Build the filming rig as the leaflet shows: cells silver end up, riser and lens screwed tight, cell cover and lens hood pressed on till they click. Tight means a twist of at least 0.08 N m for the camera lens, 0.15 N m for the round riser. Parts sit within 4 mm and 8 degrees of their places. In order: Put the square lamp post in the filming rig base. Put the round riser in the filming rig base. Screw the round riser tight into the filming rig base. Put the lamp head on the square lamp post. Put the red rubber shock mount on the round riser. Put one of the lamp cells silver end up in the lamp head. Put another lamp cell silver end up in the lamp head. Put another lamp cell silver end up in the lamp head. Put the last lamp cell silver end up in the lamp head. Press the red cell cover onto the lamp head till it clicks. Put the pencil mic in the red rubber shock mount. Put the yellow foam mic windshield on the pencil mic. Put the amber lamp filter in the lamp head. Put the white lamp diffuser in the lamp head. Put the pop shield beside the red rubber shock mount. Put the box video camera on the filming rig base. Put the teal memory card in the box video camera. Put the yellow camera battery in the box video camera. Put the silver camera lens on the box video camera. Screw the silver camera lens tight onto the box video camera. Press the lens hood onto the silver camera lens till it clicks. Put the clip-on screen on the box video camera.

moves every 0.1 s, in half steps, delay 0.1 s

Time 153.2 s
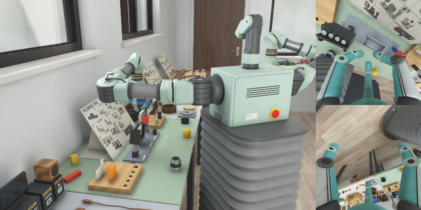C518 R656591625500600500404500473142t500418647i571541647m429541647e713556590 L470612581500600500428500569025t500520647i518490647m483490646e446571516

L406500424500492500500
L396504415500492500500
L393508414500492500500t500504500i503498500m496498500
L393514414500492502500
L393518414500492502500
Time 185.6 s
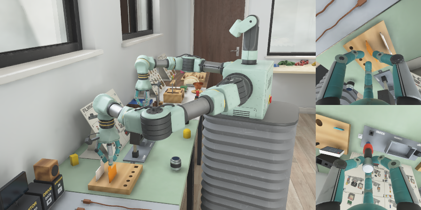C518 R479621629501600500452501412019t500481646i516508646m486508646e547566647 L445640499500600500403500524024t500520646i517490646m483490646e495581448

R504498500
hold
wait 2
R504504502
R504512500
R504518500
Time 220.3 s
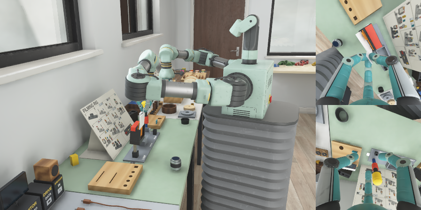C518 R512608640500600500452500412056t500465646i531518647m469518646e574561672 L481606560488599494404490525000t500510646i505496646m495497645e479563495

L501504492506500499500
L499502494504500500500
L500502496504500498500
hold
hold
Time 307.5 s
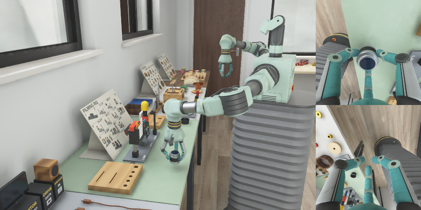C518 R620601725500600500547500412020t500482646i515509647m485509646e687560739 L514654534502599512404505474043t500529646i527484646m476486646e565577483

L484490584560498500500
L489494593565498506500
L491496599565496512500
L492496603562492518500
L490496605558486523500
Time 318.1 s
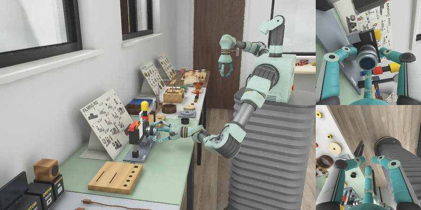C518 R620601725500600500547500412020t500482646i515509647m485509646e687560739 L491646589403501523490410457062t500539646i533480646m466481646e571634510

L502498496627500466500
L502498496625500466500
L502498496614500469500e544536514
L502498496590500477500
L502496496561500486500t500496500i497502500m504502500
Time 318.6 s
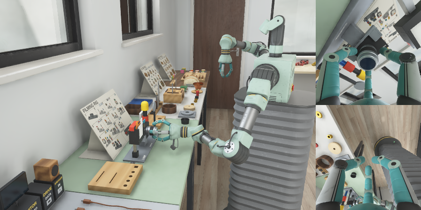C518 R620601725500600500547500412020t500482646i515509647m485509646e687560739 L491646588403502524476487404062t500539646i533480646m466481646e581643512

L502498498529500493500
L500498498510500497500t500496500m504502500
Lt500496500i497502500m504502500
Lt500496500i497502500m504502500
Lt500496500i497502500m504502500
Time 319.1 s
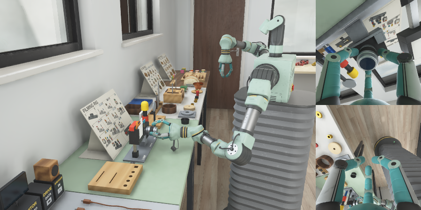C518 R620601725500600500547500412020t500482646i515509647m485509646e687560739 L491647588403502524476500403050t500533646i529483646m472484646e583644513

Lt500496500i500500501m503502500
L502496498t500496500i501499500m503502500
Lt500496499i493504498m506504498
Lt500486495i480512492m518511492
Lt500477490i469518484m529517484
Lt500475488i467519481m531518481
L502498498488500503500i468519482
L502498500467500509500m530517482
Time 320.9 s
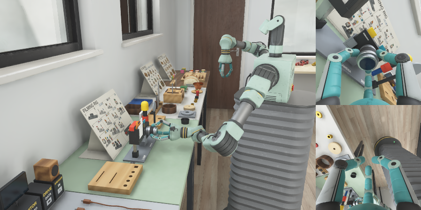C518 R620601725500600500547500412020t500482646i515509647m485509646e687560739 L491647589403499523507404528043t500528646i527484646m476486646e564628510

L502498500375500534500
L502498498373500534500
L502498498373500534500
L502498498375500534500e469464509
L502498498375502534500i469520482m531516482
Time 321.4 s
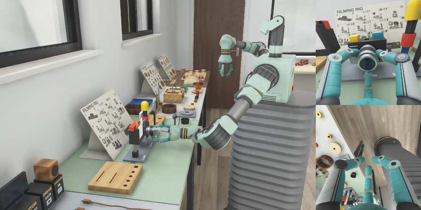C518 R620601725500600500547500412020t500482646i515509647m485509646e687560739 L491647589403498523523480595043t500528646i527484646m476486646e557621511

L502498498375502534500
L502498498386500531500
L502496498408500525500
L502496498439500516500
hold
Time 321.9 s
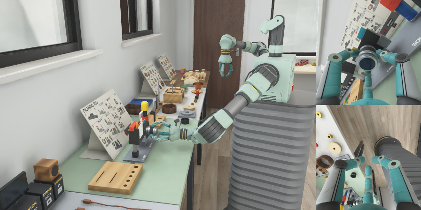C518 R620601725500600500547500412020t500482646i515509647m485509646e687560739 L491648588403499525519561577043t500528646i527484646m476486646e552614512

L502496500490500503500
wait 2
Lt500482493i476516488m524512488
Lt500494498i491506497m509504497
Lt500501500i501500500m499500500
Lt500502500i502499500m499499500
Lt500503500i502499500m498499500
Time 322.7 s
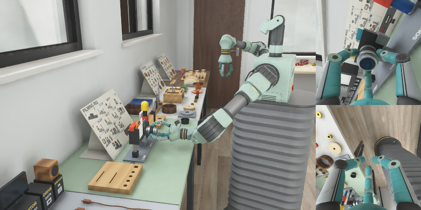C518 R620601725500600500547500412020t500482646i515509647m485509646e687560739 L491647588403499525518564574047t500531646i529483646m474485646e552614512

Lt500503500i503498500m497498500
Lt500507500i505497500m493496500
Li503498500m493496500
Li502499500m496498500
hold
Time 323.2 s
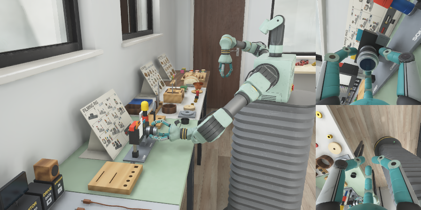C518 R620601725500600500547500412020t500482646i515509647m485509646e687560739 L491647589403499525518564574061t500538646i533480646m466481646e552614512

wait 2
L502498498504500500500
L502498498522500494500
L502498500543500488500
L502498502573500481500
L502498502596502475500
L502498500610500472500e518524496
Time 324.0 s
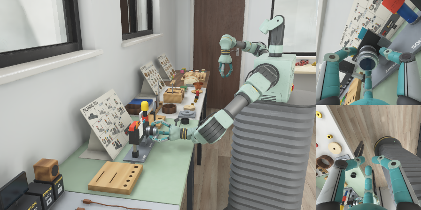C518 R620601725500600500547500412020t500482646i515509647m485509646e687560739 L491647589403498525523535591061t500538646i533480646m466481646e555618511

L502496500612500471500
L502496500612500471500
L502496500612500469500
L502494500614500469500
L502494500614500471500
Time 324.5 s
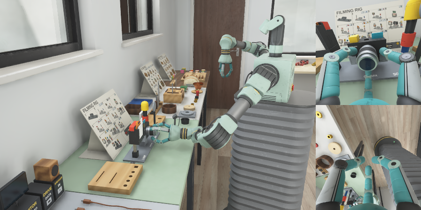C518 R620601725500600500547500412020t500482646i515509647m485509646e687560739 L491647589403499523520444581061t500538646i533480646m466481646e560624510

L502496500614500471500e524528500
L502496498612500471500
L502494498612500471500
L502496498610500472500
L502496496592500475500
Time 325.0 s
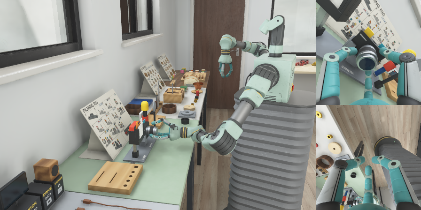C518 R620601725500600500547500412020t500482646i515509647m485509646e687560739 L491647589403499522501400502061t500538646i533480646m466481646e567631510

L502496496569500481500t500497500i497502500m503502500
L502496498539500490500m504502500
Lt500496500i497502500m504502500
Lt500496500i497502500m504502500
L502498498500500500500i496502500m504502500
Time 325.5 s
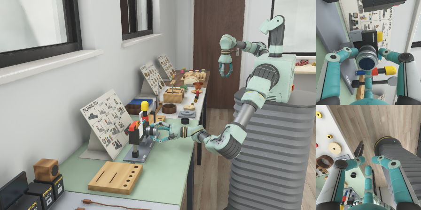C518 R620601725500600500547500412020t500482646i515509647m485509646e687560739 L491646589403500522491408462054t500535646i531482646m470483646e570634510

Lt500496500i501500500m504502500
Lm504502500
Lt500497500m504502500
Lt500497500m499500500
Lt500496500
Lt500496499i493504499m507505498
Lt500486495i480511493m521512491
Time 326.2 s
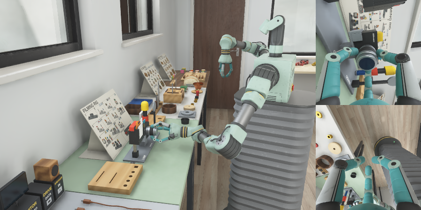C518 R620601725500600500547500412020t500482646i515509647m485509646e687560739 L491646589403500522491408462048t500529646i531482646m473484647e570634510

Lt500477490i469517485m531518483
Lt500475488i468518483m532518480
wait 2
Lm531518481
hold
L502498498496500500500
L502500500480500506500
L502500500459500512500e480484502
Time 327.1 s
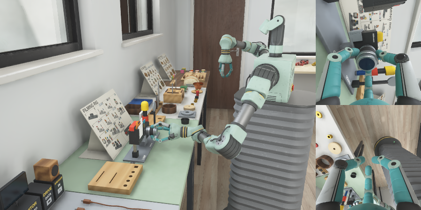C518 R620601725500600500547500412020t500482646i515509647m485509646e687560739 L491646589403500522491407464043t500527646i529484646m475486646e570633510

L502500500429500519500
L502500500406500525500
L502500500394500528500
L502500498390500528500
L500500498390500528500
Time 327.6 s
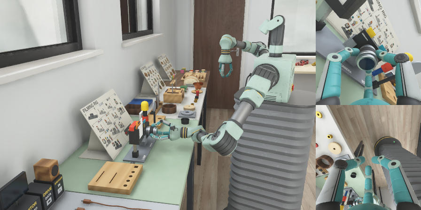C518 R620601725500600500547500412020t500482646i515509647m485509646e687560739 L491647589403499523508404529043t500527646i529484646m475486646e563627510

L500500498390500528500
L502500498390500530500
L502500496392500528500e471470507
L502498496410500525500
L502496496429500519500
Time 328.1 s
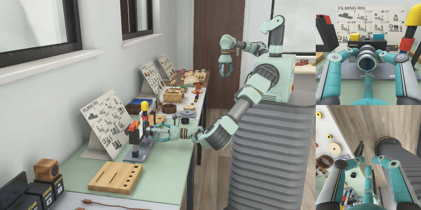C518 R620601725500600500547500412020t500482646i515509647m485509646e687560739 L491647589403498524523466591043t500527646i528484646m475487646e557621511

L502496498445500515500
L502496498451500513500
L500498498453500512500t500477489i471519484m533516481
L500498498457500512500
L502498498471500509500
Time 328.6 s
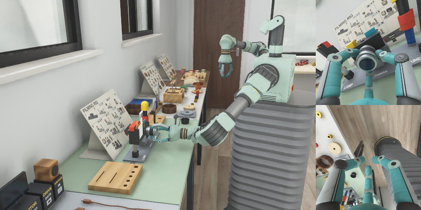C518 R620601725500600500547500412020t500482646i515509647m485509646e687560739 L491647589403498524524511596042t500527646i527483646m474488646e555618511

hold
Li475522484m536513481
hold
Li476524484m537512480
Lt500488495i486512494m520507492
Lt500499500i499500500m500501500
Lt500501500i501499500m499499500
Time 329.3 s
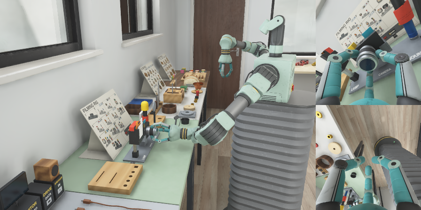C518 R620601725500600500547500412020t500482646i515509647m485509646e687560739 L491647589403498525524520595044t500528646i526481646m472489646e555618511

Lt500502500i502499500m498499500
Lt500503500i502499500m497498500
Lt500508500i506498500m494495500
Lt500508500i508499500m496494500
Li505500500m498495500
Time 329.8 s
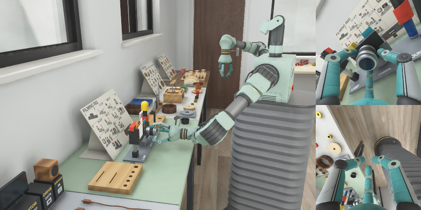C518 R620601725500600500547500412020t500482646i515509647m485509646e687560739 L491648589403498525524521595059t500536646i533479646m466485647e555618511

Li501502500m500496500
Lm500498500
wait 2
L512496495
L523496492
L543498486
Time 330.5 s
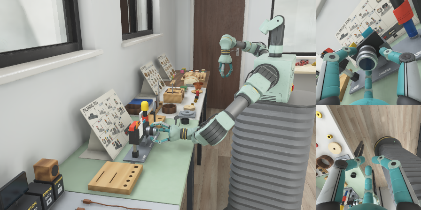C518 R620601725500600500547500412020t500482646i515509647m485509646e687560739 L492647589403498525524520595062t500538646i534480646m466481647e555618511

L557500485500502498500
L562500496506506481500
L559502512510512461500
L560506543517514444500
L565510568518514434500e478488520
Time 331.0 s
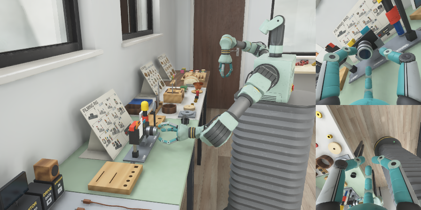C518 R620601725500600500547500411020t500482646i515509647m485509646e687560739 L504649589405513530531512594062t500538646i534480646m466481647e557616506

L569512592517510430500
L566512602516508430500t500502500i501499500m499499500
L562512607512504431500
L556508603508500431500t500503500i502499500m498498500
L550504602504496431500i502499500
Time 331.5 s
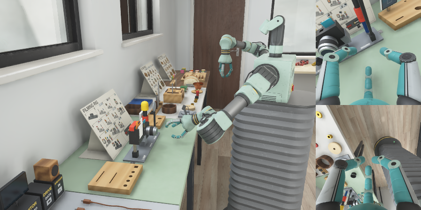C518 R620601725500600500547500412020t500482646i515509647m485509646e686560739 L519653612427555540534480592064t500540646i534480646m466480647e550619522

L546504602499494430500t500503500i503499500m497498500
L544502606495490428500
L545500612491484427500t500503500i503498500m497498500
L546498622483478427500
L546496628477474430500t500503500i503498500m498499500
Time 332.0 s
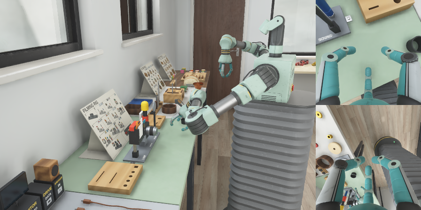C518 R620601725500600500547500412020t500482646i515509647m485509646e687560739 L530655638465588534510468594072t500544646i538478646m462478647e540616554

L549496632472470442500t500502501i502499500
L548498626470470455500
L545498610469472471500
L537500589474478482500m499500500
L526500560481484494500
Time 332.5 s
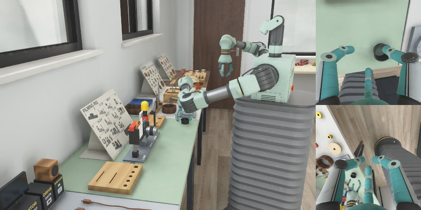C518 R620601725500600500547500411020t500482646i515509647m485509646e687560739 L541656667498600508478492597076t500546647i540477646m461477647e544604595

L517500535488490499500
L507498515
hold
hold
L502498496
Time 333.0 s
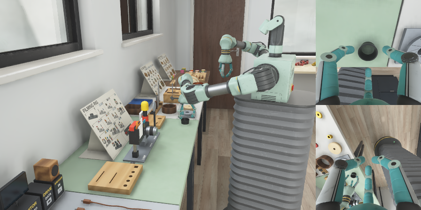C518 R620601725500600500547500412020t500482646i515509647m485509646e686560739 L544656674500600500472500596076t500546647i540477646m460477647e547601603

hold
L502502496
L499510494
L499520492
L499532494
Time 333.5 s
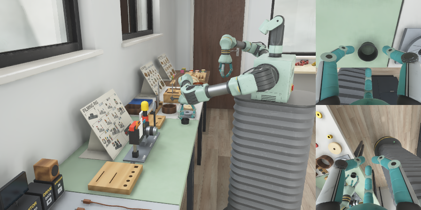C518 R620601725500600500547500412020t500482646i515509647m485509646e687560739 L544658674500600500472500596076t500546647i540477646m460477647e548603603

L502536496500500498500
L502530498
L502518498t500495500i496502500m504502500
hold
L502502496t500495499i496502500m504502500
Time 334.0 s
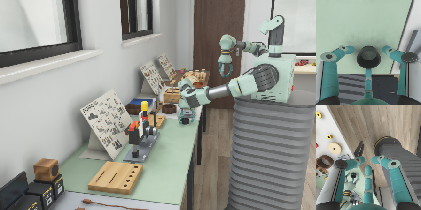C518 R620601725500600500547500412020t500482646i515509647m485509646e687560739 L544665673500600500472500596072t500544647i538478646m462478647e550607603

L502498496t500494499i496503500m504502500
Lt500495500i496503500m504502500
Lt500496500i496502500m504502500
Lt500496500i496502500m504503500
Lt500495500i496502500m504503500
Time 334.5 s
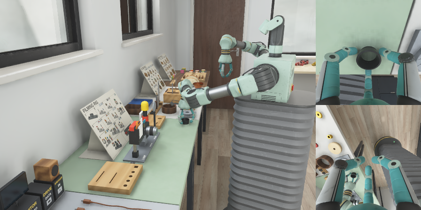C518 R620601725500600500547500412020t500482646i515509647m485509646e687560739 L544665673500600500472500596059t500536646i533481646m467481647e550607603

L502494496i496502500m504503500
L502488496t500496500i496502500m504502500
L500480496t500499500i499501500m502501500
L500472498t500491497i489507496m512506496
L500470498t500483494i479512491m522512491
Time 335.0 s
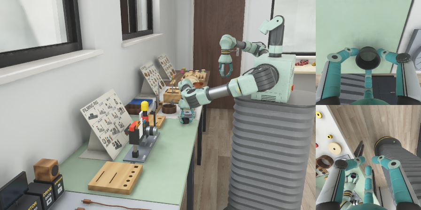C518 R620601725500600500547500412020t500482646i515509647m485509646e687560739 L544663673500600500472500596051t500532647i530483647m470483647e549605603

L502472496t500478491i473516487m527516486
L502482496
L502490496i474514488
hold
hold
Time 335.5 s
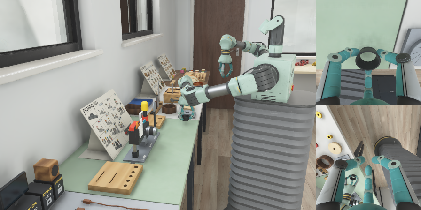C518 R620601725500600500547500412020t500482646i515509647m485509646e687560739 L544659673500600500472500596047t500530646i528484646m472484646e548603602

hold
L495494488505500506500
L490490475509500513500
L477486452514500525500
L468482433519502534500
L457476412524502546500e461524387
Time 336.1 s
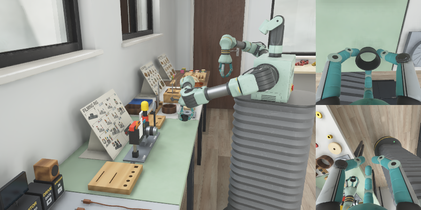C518 R620601725500600500547500412020t500482646i515509647m485509646e687560739 L540657666486599508474488596047t500530646i528484646m472484646e542605591

L454474398527502556500e468530374
L453476390524502562500e478532374
L455482390522502564500
L457486390518500567500
L457488388516496567500
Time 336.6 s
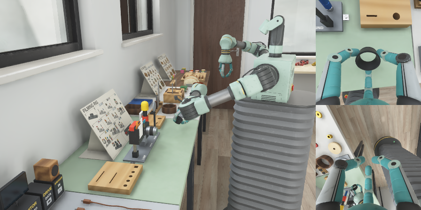C518 R620601725500600500547500412020t500482646i515509647m485509646e687560739 L528652642442577526488461591047t500530646i528484646m472484646e538612561

L457490382514494567500
L454490378514492565500
L452492372514492565500
L448492370514492563500
L445492369512494559500
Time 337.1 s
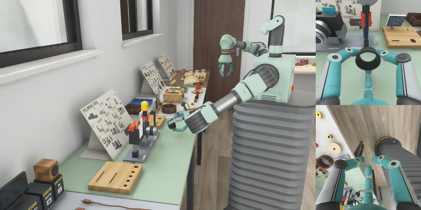C518 R620601725500600500547500412020t500482646i515509647m485509646e687560739 L516649613410534527507450586047t500530646i528484646m472484646e543616533

L446490373511494553500
L451490386508494543500e519472422
L459492403507496533500e515474442
L467492431504498522500
L476494454
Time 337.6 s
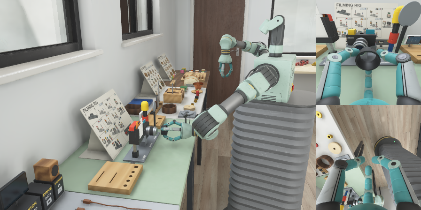C518 R620601725500600500547500412020t500482646i515509647m485509646e687560739 L505647588403501525521449584047t500530646i528484646m472484646e548610515

L484494477498500504500
L489494493
L494496501
L496498500
L496498500
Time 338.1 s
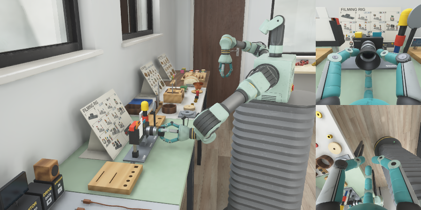C518 R620601725500600500547500412020t500482646i515509647m485509646e687560739 L502646585403500525522450584047t500530646i528484646m472484646e548608513

hold
hold
L500498498
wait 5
L498498502
L494500503
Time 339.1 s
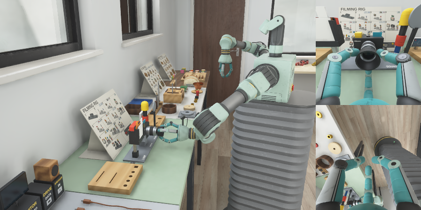C518 R620601725500600500547500412020t500482646i515509647m485509646e687560739 L501647586403500525522450584047t500530646i528484646m472484646e548608513

L494500503
L496498500502500500500
L498498500
L498496500
L496498500
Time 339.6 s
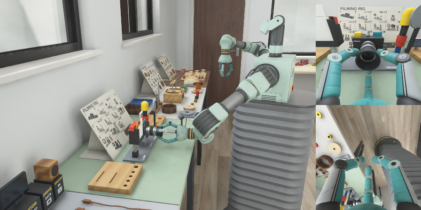C518 R620601725500600500547500412020t500482646i515509647m485509646e687560739 L500647586403500525522450584047t500530646i528484646m472484646e547608514

L496496500
L496498500
L496498500
L498498500
hold
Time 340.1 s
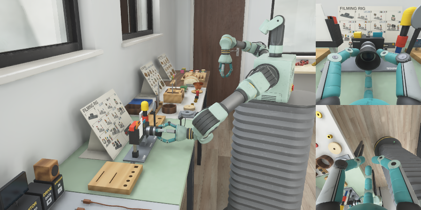C518 R620601725500600500547500412020t500482646i515509647m485509646e687560739 L499647586403500525522450584047t500530646i528484646m472484646e547608514

hold
L498496500
L496496500
L494496501
L494498501
L492498501
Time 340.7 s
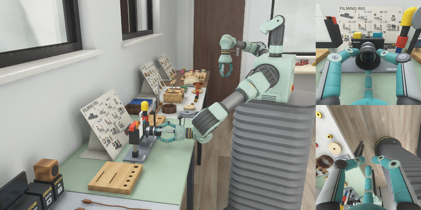C518 R620601725500600500547500412020t500482646i515509647m485509646e687560739 L498647587403500525522450584047t500530646i528484646m472484646e547607514

L492498501
hold
hold
hold
L498496500
L502496498
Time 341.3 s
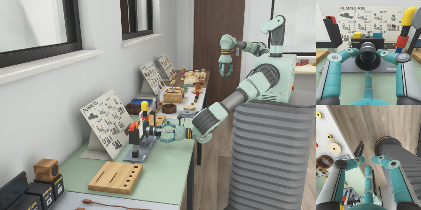C518 R620601725500600500547500412020t500482646i515509647m485509646e686560739 L498647587403500525522450584047t500530646i528484646m472484646e547607515

L504496498
hold
L504498498
hold
hold
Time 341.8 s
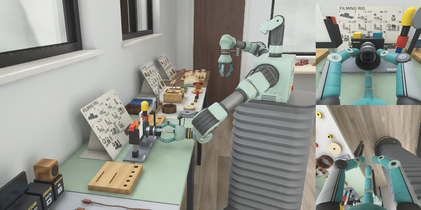C518 R620601725500600500547500411020t500482646i515509647m485509646e687560739 L498647587403500525522450584047t500530646i528484646m472484646e547607514

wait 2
L502496500
L500496500t500485495i480510492m520512492
Lt500495498i493504498m507504498
Lt500501500i501500500m499500500
Lt500502500i502499500m499499500
Lt500503500i503499500m498499500
Lt500504500i503498500m497498500
Lt500509500i507496500m493496500
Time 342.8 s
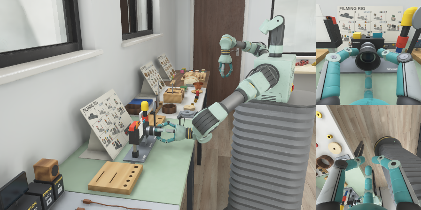C518 R620601725500600500547500412020t500482646i515509647m485509646e687560739 L498647587403500525522450584055t500534646i531482646m469482646e547607515

L502498498
hold
Lt500502501i502499501
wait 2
L512498495t500501500
L523498492502500500500
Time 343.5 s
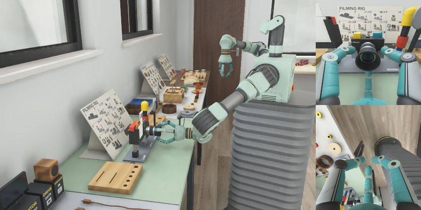C518 R620601725500600500547500412020t500482646i515509647m485509646e687560739 L498647587403500525522450584070t500542647i537478647m463479646e547607514

L537496488501500492500
L545494486502498480500
L541494486504496457500
L533492487508492439500e495452472
L525488488514488430500e492440475
